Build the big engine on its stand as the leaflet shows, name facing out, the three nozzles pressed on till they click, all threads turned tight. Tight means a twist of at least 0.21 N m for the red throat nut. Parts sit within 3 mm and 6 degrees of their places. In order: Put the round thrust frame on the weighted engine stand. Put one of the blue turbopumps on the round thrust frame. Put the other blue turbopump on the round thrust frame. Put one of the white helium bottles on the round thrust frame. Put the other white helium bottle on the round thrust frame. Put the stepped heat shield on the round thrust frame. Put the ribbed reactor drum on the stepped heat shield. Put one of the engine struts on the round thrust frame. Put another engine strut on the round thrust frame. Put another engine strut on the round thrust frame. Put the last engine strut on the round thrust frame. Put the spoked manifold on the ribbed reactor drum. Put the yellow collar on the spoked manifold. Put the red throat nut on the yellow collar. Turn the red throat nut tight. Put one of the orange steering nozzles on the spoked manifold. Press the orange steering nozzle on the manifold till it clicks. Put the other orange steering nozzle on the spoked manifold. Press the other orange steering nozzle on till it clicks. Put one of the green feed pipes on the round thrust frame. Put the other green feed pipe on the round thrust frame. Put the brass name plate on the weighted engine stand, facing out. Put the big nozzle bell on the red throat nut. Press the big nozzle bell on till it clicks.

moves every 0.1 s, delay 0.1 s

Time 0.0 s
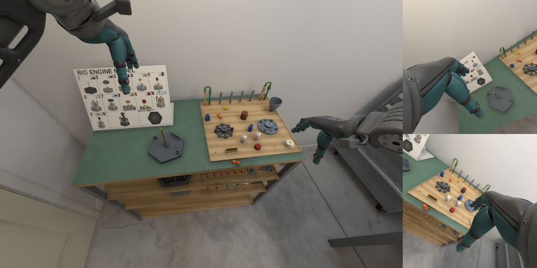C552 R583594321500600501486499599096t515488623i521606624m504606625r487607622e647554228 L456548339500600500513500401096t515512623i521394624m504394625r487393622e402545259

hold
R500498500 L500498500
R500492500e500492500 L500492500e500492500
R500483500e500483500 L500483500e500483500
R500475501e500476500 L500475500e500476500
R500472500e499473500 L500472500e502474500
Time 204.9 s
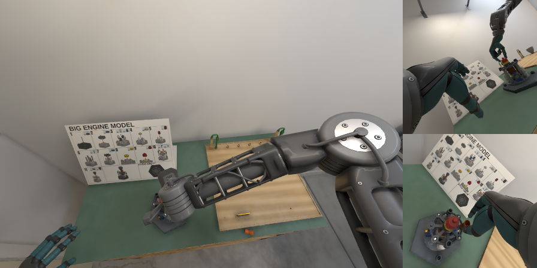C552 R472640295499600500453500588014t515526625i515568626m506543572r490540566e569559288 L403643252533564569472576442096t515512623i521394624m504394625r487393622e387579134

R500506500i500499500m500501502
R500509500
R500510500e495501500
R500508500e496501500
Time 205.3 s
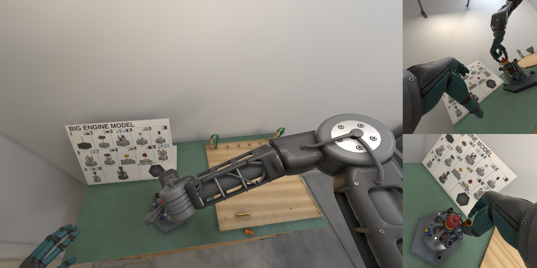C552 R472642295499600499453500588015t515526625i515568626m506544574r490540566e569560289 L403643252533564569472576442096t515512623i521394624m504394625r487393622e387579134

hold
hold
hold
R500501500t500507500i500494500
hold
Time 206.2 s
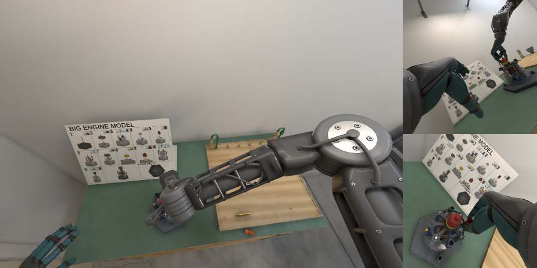C552 R472644295499600500453500588005t515533625i515562626m506544574r490540566e568560289 L403643252533564569472576442096t515512623i521394624m504394625r487393622e387579134

Rt501506498i502491498m500499499r500500499
Rt501510497i502486496m500500497r500500497
Rt501512496i502485495m500500497
R500498500m500500497r500500497
Rm500500497r500500497
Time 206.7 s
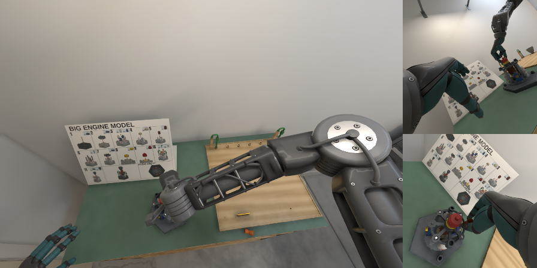C552 R472644295499600500453500588002t515535624i516560626m506544572r490540564e568560289 L403643252533564569472576442096t515512623i521394624m504394625r487393622e387579134

Rm500500497r500500497
R501498500m500500497r500500497
hold
Rm500500497r500501497
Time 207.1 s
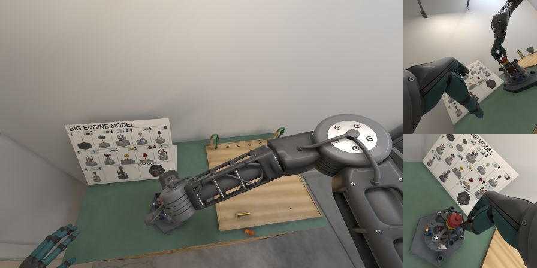C552 R472644295499600499453500588002t515535624i516560626m506544568r490540560e568560289 L403643252533564569472576442096t515512623i521394624m504394625r487393622e387579134

hold
R500498500m500500497r500501498e503508501
Re508523502
Rm500501498r500501499e512536502
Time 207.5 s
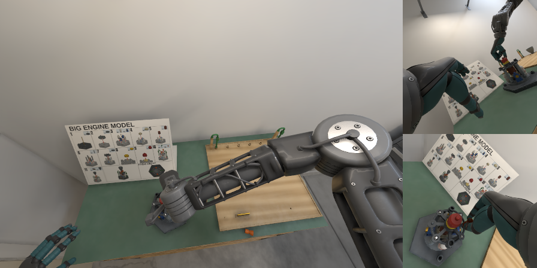C552 R472644295499600499453500588002t515535624i516560626m507544565r490541557e568561289 L403643252533565569472576442096t515512623i521394624m504394625r487393622e387579134

Re513539501 Le500500500
R500498499e512538499
Re510538497
Re509539495
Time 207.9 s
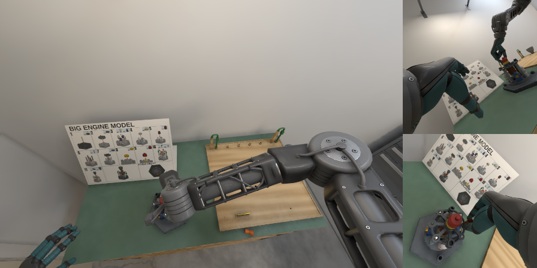C552 R472644295499600499453500588003t515535624i516560626m507545563r490542556e573576289 L403643252533565569472576442096t515512623i521394624m504394625r487393622e387579134

Re506541492
R500498500e504539491
Re502537490
Re502524493
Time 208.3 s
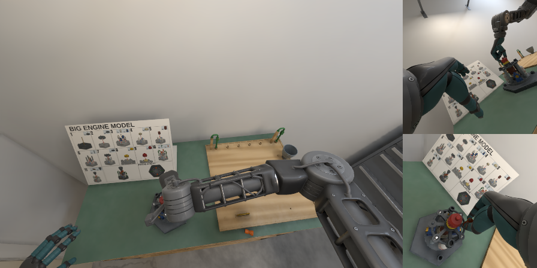C552 R472645295500600499453500588002t515535624i516560626m507545563r490542556e575592286 L403643252533564569472576442096t515512623i521394624m504394625r487393622e387579135

hold
hold
hold
Rt500506499i501492498
Rt500501500i500499500
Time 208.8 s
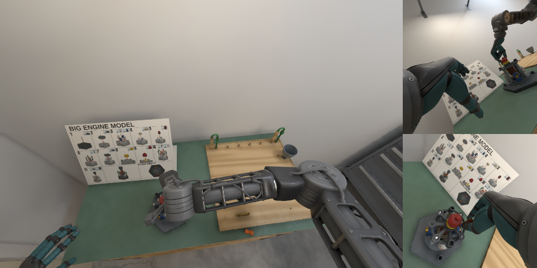C552 R472644295500600499453500588003t515535624i516560626m507545563r490542556e576598285 L403643252533565569472576442096t515512623i521394624m504394625r487393622e387579135

Rt500498500i500502500
Rt500496499i500503499
Rt500491500i499508499m500500502r500499502
Rt500485500i499515499m500498504r500499505
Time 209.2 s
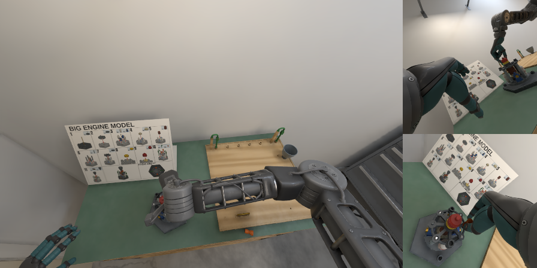C552 R472644295499600500453500588007t515532624i516563626m507545563r490542556e576598285 L403643252533564569472576442096t515512623i521394624m504394625r487393622e387579135

Rt500489500i500511499m500499507r500499505
Ri500504500m500500506r500499506
R500500500t500499500m500500506r500499505
hold
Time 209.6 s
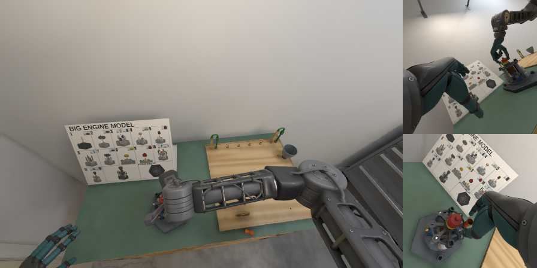C552 R472644295499600500453500588025t515519624i515576625m507544570r490541562e576598285 L403643252533564569472576442096t515512623i521394624m504394625r487393622e387579135

Rr500500502
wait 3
R500498500
R500494500
R501486499500499500500
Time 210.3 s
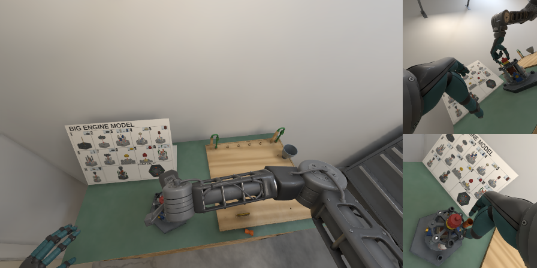C552 R472644295499600500453500588025t515519624i515575626m507544574r490540566e576598285 L403643252533564569472576442096t515512623i521394624m504394625r487393622e387579135

R503475499
R511474497500497500500
R522484492499493501500
R535500487498489502500
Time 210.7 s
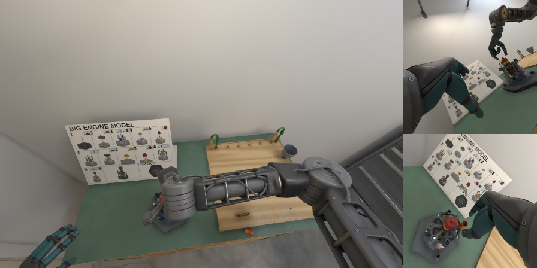C552 R474635295499600500452500588025t515519624i515575626m507544574r490540566e577594285 L403643252533564569472576442096t515512623i521394624m504394625r487393622e387579135

R544513484498486503500
R548521482497485503500
R549524481497484503500e567500468
R549524481497484503500e563494464
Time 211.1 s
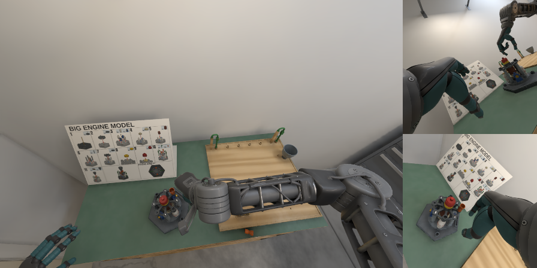C552 R490639289496600497437500578025t515519624i515575626m507544574r490540566e599596279 L403643252533564569472576442096t515512623i521394624m504394625r487393622e387579135

R550524482497484502500
R550524482497484502500
R549523482497484502500
R549524481496484502500
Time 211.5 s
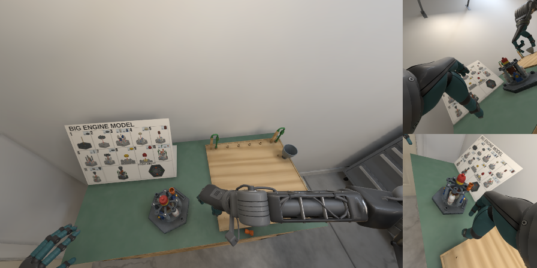C552 R510648281494600492421500562025t515519624i515575626m507544574r490540566e623593263 L403643252533564569472576442096t515512623i521394624m504394625r487393622e387579134

R549524482496484502500
R549524482496484502500
R549523483497484502500
R547523483497485501500
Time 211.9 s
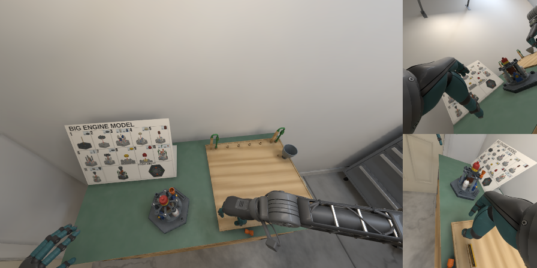C552 R530658274493599486410500543025t515519624i515575626m507544574r490540566e638586245 L403643252533565569472576442096t515512623i521394624m504394625r487393622e387579135

R542524485497486501500
R532523488497489501500
R519518493498493500500
R509512496499496500500
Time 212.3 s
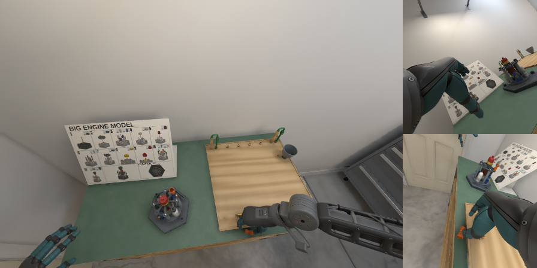C552 R547667268495598481403500526025t515519624i515575626m507544574r490540566e644581234 L403643252533565569472576442096t515512623i521394624m504394625r487393622e387579135

hold
R501502499
R500500500
hold
hold
